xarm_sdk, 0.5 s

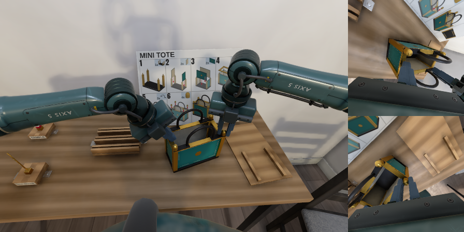R 421 -216 141, 0 0 -100, -46 -89 0, 15. L 427 -53 137, 11 -51 -85, 18 -83 53, 0. Base. Head -9 43. Camera 110 -13 523, 72 -11 -69, -15 -99 0
right.set_servo_cartesian([421.3, -215.5, 141.1, -180.0, -0.2, -27.3])
right.set_gripper_position(115)
left.set_servo_cartesian([426.6, -53.4, 136.5, 148.3, -0.1, 12.0])
left.set_gripper_position(0)
base.move(0.0, 0.0, 0.0)
head.move(-8.8, 43.4)

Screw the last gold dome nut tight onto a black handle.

right.set_servo_cartesian([422.0, -215.7, 140.4, -180.0, -0.2, -27.7])
right.set_gripper_position(200)
left.set_servo_cartesian([426.7, -52.6, 132.6, 148.7, 0.0, 12.1])
left.set_gripper_position(3)
base.move(-0.1, 0.1, 0.0)
head.move(-8.9, 43.4)
